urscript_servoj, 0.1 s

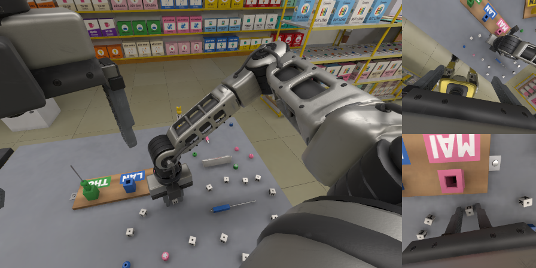R joints 93 38 -124 114 -102 60 94, 364 -158 12, 0 0 -100, -27 -96 0, 30. L joints 122 12 -80 104 -55 97 -83, 278 -22 367, 0 0 -100, 0 -100 0, 110. Torso joints 467. Base. Camera 106 -53 500, 59 -48 -65, -63 -78 0
servoj([1.6156, 0.6678, -2.1687, 1.9839, -1.7876, 1.0408, 1.6409]) # right
rq_move(184) # right
servoj([2.1333, 0.2008, -1.4002, 1.8142, -0.9628, 1.6859, -1.4420]) # left
rq_move(0) # left
set_torso([0.467])
set_base([0.000, 0.000, 0.0000])

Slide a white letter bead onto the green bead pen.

rq_move(254) # right
